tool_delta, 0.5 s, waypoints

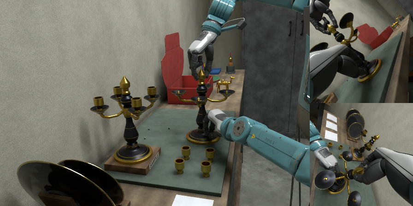R 135 176 826, 1 100 1, -86 1 -50, 11, tips 15 29 124, 16 67 125, 6 44 64. L 152 360 783, -22 77 60, 26 64 -72, 0, tips 15 -41 124, 22 -51 125, 4 -49 125. Camera 408, -2 30 95, 100 8 0

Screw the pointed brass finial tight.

R499501500499501617489t501513496i501488497m500500499 L500500500t501497499i499502499m500500500
